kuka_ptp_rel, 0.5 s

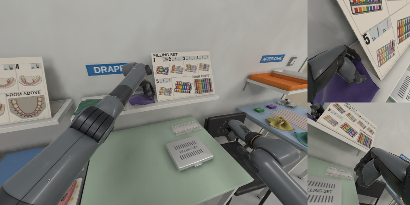R joints -12 49 6 128 31 -37 32, 566 -344 1041, 56 20 -80, 82 -3 57, 0, tips 24 43 81, 23 47 124, 6 44 75, -13 40 67. L joints 89 9 -17 25 46 -70 24, 795 15 1128, -12 -38 -92, -99 10 9, 32, tips 17 -13 123, 26 -79 125, 6 -44 75, -13 -40 67. Torso joints 673. Base. Head 0 30. Camera 139 -1 1453, 87 0 -50, 0 -100 0

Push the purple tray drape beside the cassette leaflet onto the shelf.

L: PTP_REL {A1 -10.03, A2 0.78, A3 1.72, A4 18.82, A5 -8.88, A6 -5.08, A7 10.96}
L: GRIP(42.0)
L: SET_thumb({thumb_x 0.8, thumb_y 5.1, thumb_z 0.2})
L: SET_index({index_x 1.2, index_y -6.8, index_z 0.5})
